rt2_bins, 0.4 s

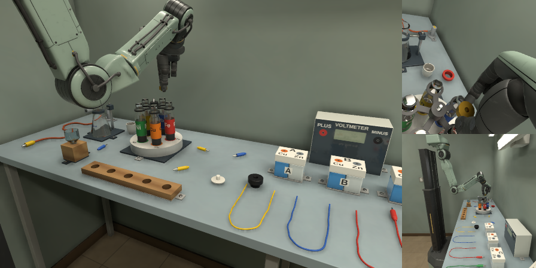R 542 50 242, -7 7 -99, 69 73 0, 12, tips 20 34 148, 21 77 150, 8 54 76, -13 51 68. Base. Camera -175 -584 427, 78 51 -37, 55 -84 -1

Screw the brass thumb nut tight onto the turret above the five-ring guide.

0 111 148 117 128 128 173 255 128 128 128 128 128 128 128 128 128 128 128 128 128 128 128
